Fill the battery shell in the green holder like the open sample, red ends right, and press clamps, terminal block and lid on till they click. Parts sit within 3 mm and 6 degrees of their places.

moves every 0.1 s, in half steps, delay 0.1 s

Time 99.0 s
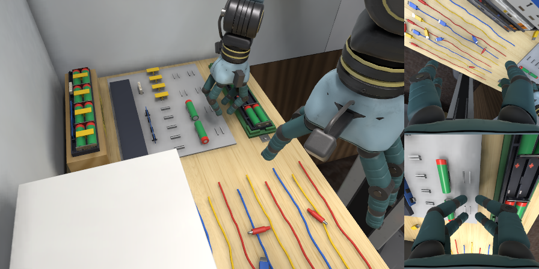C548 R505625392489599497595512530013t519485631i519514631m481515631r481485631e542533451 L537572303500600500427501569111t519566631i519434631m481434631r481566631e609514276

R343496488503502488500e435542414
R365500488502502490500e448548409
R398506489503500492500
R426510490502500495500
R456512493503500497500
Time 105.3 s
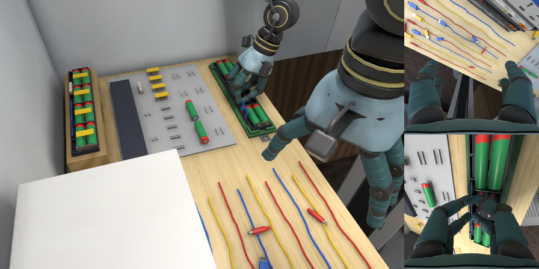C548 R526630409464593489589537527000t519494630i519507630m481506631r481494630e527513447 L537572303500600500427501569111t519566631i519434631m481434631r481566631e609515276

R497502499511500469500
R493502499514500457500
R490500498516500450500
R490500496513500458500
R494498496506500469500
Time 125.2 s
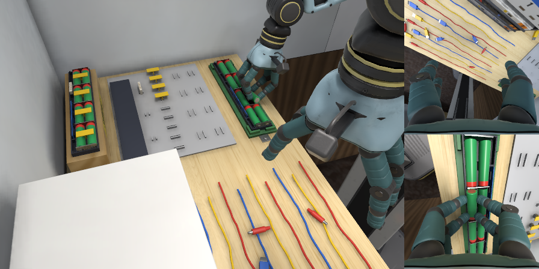C548 R535630411478597487407475473013t519486630i519515630m481511629r481491629e617548429 L537572303500600500427501569111t519566631i519434631m481434631r481566631e608515277

R502504504507500501500m500495498r500503499
R503504501510500502500t500503499i500493497m500499499r500499500
R502504499510500502500
R504504498e499498503
R504502500503500501500e497496508
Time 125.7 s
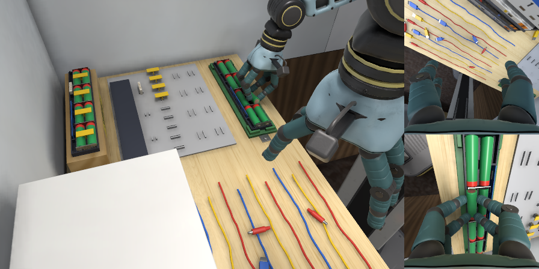C548 R535630411477597492407476472014t519485630i519515630m481511629r481490629e617548428 L537572303500600500427501569111t519566631i519434631m481434631r481566631e608515277

R503502501e497496508
Re499500503
Ri500493498m500499500
Rt500504499
hold
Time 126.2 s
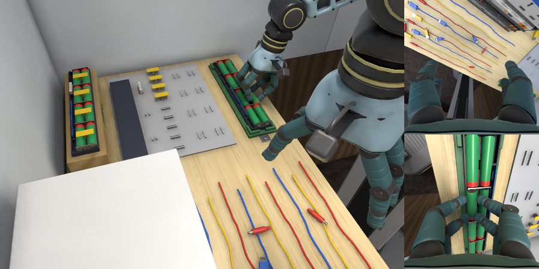C548 R535631411476597493407475471014t519485630i519515630m481512629r481490628e617548429 L537572303500600500427501569111t519566631i519434631m481434631r481566631e608515277

hold
R503500501
R503498501t500503499i500494498
Rt500501499i500498499m500499500
Rt500499500i500501500m500501500r500499500
Rt500498500i500502500m500502500r500498500
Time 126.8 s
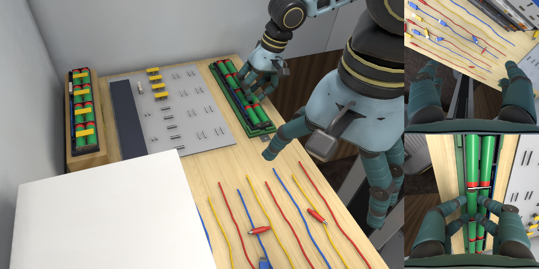C548 R535630411476597493407475471014t519485630i519516630m481512629r481490628e617548429 L537572303500600500427501569111t519566631i519434631m481434631r481566631e608515277

Rr500498500
Ri500501500
Rt500499500m500501500r500497500
R502494499
R503486501t500504501i500497501m500499502r500499503
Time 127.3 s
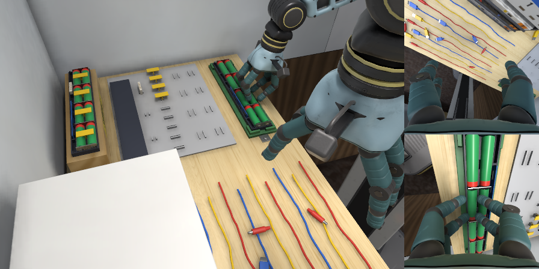C548 R535630411477597493407476471018t519483631i519517630m481514629r481487629e617547429 L537572303500600500427501569111t519566631i519434631m481434631r481566631e608515277

R503478501m500499502
R500472500t500504500i500496500
R476474495501500497500t500504500i500495500m500497501r500503501
R446482490502500495500t500504498i500494498m500495498r500505498
R402490483503500488500t500512495i500483492m500483492r500518492
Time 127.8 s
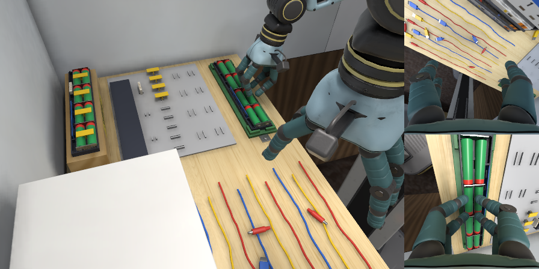C548 R531626411478597493407477471006t519489631i519512631m481511631r481489631e614549430 L537572303500600500427500569111t519566631i519434631m481434631r481566631e608515277

R365494479505500485500t500504499i500494498m500494498r500507498
R338494475507500482500t500509496i500487494m500486494r500514493
R328496473507502480500t500497501i500503502m500503501r500498501
R337500474507502482500t500497502i500504503m500504502r500496502
R354508477506502484500t500496502r500495502
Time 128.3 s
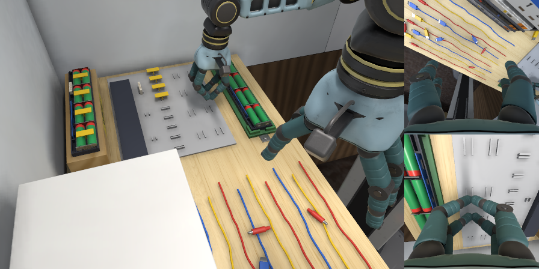C548 R498626405493600497405492471000t519492630i519507630m481508629r481493630e575564428 L536572303500600500427501569111t519566631i519434631m481434631r481566631e609515276

R384516482504500490500t500498501r500497501
R411522485503500492500m500501501
R444524491502500495500
R469522494
R490522496
